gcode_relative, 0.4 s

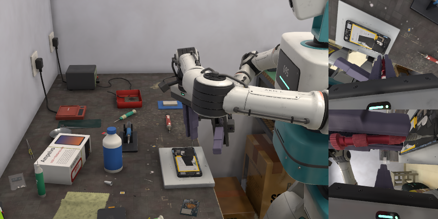R 311 -11 86, 15 99 -5, -16 -3 -99, 0. L 383 -125 76, -10 -8 -99, 63 -78 0, 11. Base. Camera 432 973 646, 3 -91 -41, -100 -4 1

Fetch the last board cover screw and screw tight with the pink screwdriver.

T1 G91 G1 X0.0 Y0.0 Z0.0 A0.0 B0.0 C0.0 S0.5
T2 G91 G1 X-1.9 Y0.5 Z0.0 A0.2 B-0.1 C49.8 S0.0
